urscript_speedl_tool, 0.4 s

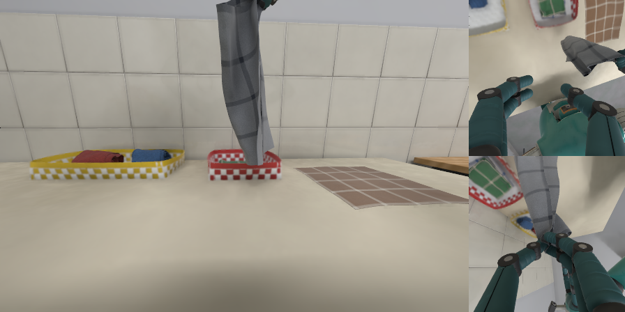R 45 -189 279, -66 73 18, -31 -5 -95, 0, tips 0 -7 147, 12 4 147, -12 4 147. L -130 -212 271, 25 97 -3, 94 -25 -21, 42, tips 0 30 145, 12 -29 147, -12 -30 146. Base. Head -3 12. Camera 934, 0 21 98, 100 0 0

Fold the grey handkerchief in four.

speedl(in_tool([0.000, 0.000, 0.000, 0.00, 0.00, 0.00]), a=5) # right
rq_move(254) # right
set_thumb([0.000, 0.000, 0.000]) # right
set_index([0.000, 0.000, 0.000]) # right
set_middle([0.000, 0.000, 0.000]) # right
speedl(in_tool([-0.012, 0.011, -0.002, -0.08, 0.07, -0.66]), a=5) # left
rq_move(170) # left
set_thumb([0.000, 0.000, 0.000]) # left
set_index([0.000, 0.000, 0.000]) # left
set_middle([0.000, 0.000, 0.000]) # left
set_base([0.000, 0.000, 0.000])
set_head([0.00, 0.00])
